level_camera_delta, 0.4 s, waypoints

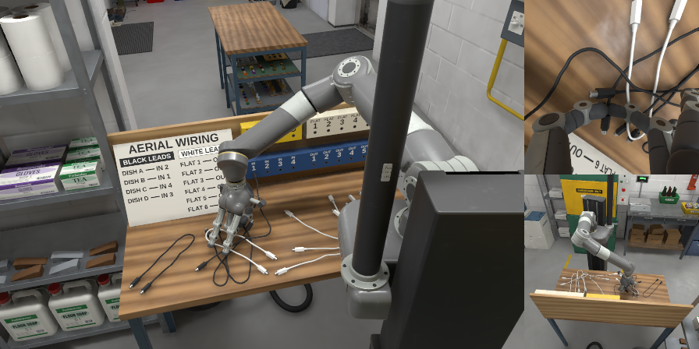R -111 904 939, 0 100 0, -57 0 -82, 0, tips 0 -18 157, 30 116 164, 0 4 160, -30 114 166. Base. Camera 944, -3 59 80, 100 4 0

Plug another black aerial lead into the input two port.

R500494500500500500500t500504499i500496502m500495497r500503497 B500500500
